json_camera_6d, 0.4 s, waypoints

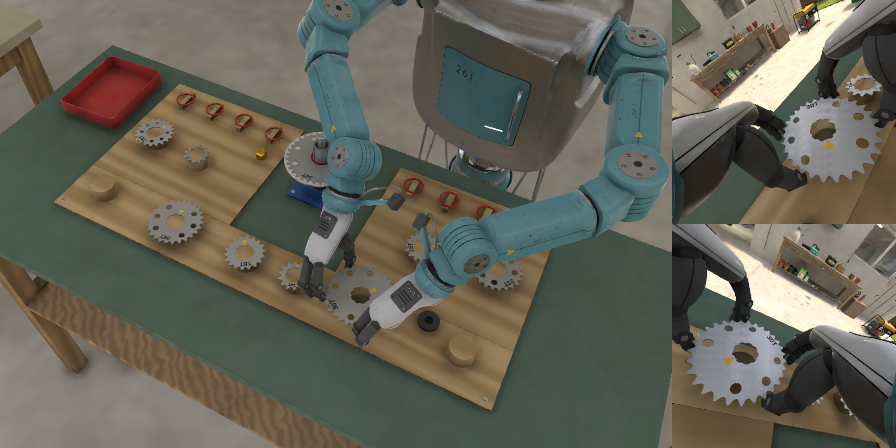R -4 98 1069, 14 71 69, -69 57 -45, 62, tips 14 9 124, 24 86 125, 6 85 125. L 74 166 1016, -14 47 87, 78 -49 39, 63, tips 15 -8 124, 24 -85 125, 6 -85 125. Base. Camera 960, 2 -62 -79
{"right": {"position": [-0.004, 0.098, 1.069], "rotation": [0.708, 0.414, -0.573, -0.692, 0.568, -0.446], "gripper": 0.062, "thumb": [0.014, 0.009, 0.124], "index": [0.024, 0.086, 0.125], "middle": [0.006, 0.085, 0.125]}, "left": {"position": [0.074, 0.166, 1.016], "rotation": [-0.611, -0.733, 0.298, 0.779, -0.491, 0.389], "gripper": 0.063, "thumb": [0.015, -0.008, 0.124], "index": [0.024, -0.085, 0.125], "middle": [0.006, -0.085, 0.125]}, "base": [0.000, 0.000, 0.000]}

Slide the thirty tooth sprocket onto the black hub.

{"right": {"position": [-0.013, 0.056, 1.063], "rotation": [0.766, 0.363, -0.530, -0.625, 0.615, -0.481], "gripper": 0.061, "thumb": [0.017, 0.009, 0.124], "index": [0.023, 0.086, 0.125], "middle": [0.006, 0.085, 0.125]}, "left": {"position": [0.074, 0.116, 1.017], "rotation": [-0.683, -0.684, 0.257, 0.714, -0.550, 0.433], "gripper": 0.062, "thumb": [0.016, -0.009, 0.124], "index": [0.024, -0.086, 0.125], "middle": [0.006, -0.086, 0.125]}, "base": [0.000, 0.000, 0.000]}
